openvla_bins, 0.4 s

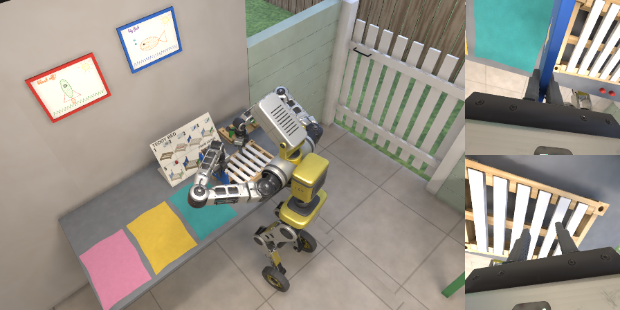R 58 -39 1968, 9 64 77, 29 -75 59, 45. L -59 101 1741, 8 66 74, 72 -56 42, 12. Base. Camera 1606, -7 -66 -75

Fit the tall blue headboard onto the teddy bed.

136 76 163 120 98 96 105 148 117 144 128 128 128 0 128 128 128
